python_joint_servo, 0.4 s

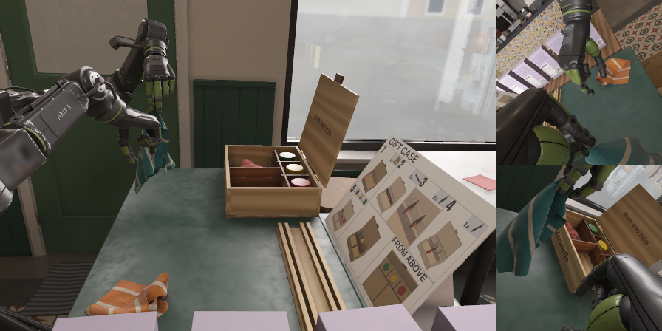R joints 102 37 -77 114 83 -63 34, 445 -6 1030, 11 14 -98, 64 74 17, 24, tips 15 20 124, 15 74 125, 6 43 74, -10 40 66, -21 39 59. L joints 90 44 -47 92 111 -93 -22, 452 158 1100, 4 -11 -99, -21 97 -12, 0, tips 11 -43 125, 24 -46 124, 6 -53 126, -10 -43 56, -22 -42 51. Torso joints 310. Base. Camera 614 -832 1347, 9 92 -38, 100 -8 4
right.servo_j([1.785, 0.651, -1.351, 1.988, 1.449, -1.105, 0.589])
right.gripper.move(0.024)
right.move_thumb(0.015, 0.020, 0.124)
right.move_index(0.015, 0.074, 0.125)
right.move_middle(0.006, 0.043, 0.074)
right.move_ring(-0.010, 0.040, 0.066)
right.move_little(-0.021, 0.039, 0.059)
left.servo_j([1.567, 0.771, -0.812, 1.604, 1.934, -1.621, -0.380])
left.gripper.move(0.000)
left.move_thumb(0.011, -0.043, 0.125)
left.move_index(0.024, -0.046, 0.124)
left.move_middle(0.006, -0.053, 0.126)
left.move_ring(-0.010, -0.043, 0.056)
left.move_little(-0.022, -0.042, 0.051)
torso.move(0.310)
base.move(0.000, 0.000, 0.000)

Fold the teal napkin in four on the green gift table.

right.servo_j([1.776, 0.651, -1.364, 2.011, 1.407, -1.104, 0.641])
left.servo_j([1.581, 0.692, -0.800, 1.465, 2.014, -1.742, -0.580])
left.move_thumb(0.018, -0.073, 0.111)
left.move_index(0.019, -0.035, 0.119)
left.move_middle(0.005, -0.037, 0.117)
left.move_ring(-0.010, -0.042, 0.056)
left.move_little(-0.021, -0.042, 0.051)
